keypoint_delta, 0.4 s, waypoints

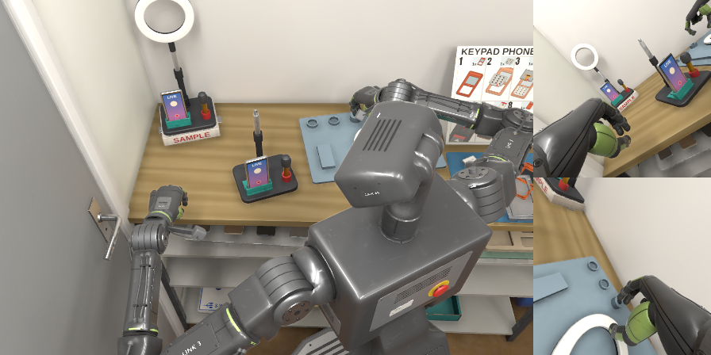R 235 1056 1060, 4 99 16, -50 -11 86, 43, tips 15 18 124, 23 76 125, 6 76 125, -10 41 66, -21 39 59. L -271 1023 727, 2 90 43, -5 43 -90, 4, tips 15 -37 124, 24 -56 125, 6 -56 125, -10 -40 66, -22 -39 60. Base. Camera 1148, -4 78 62, 100 5 0

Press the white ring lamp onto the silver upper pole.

R528528534485497463496509470t500500500i500500500m500499500r500500500l499500500 L500500500500502496501498504t500500500i500500500m500500500r500500500l500500500 B500500500
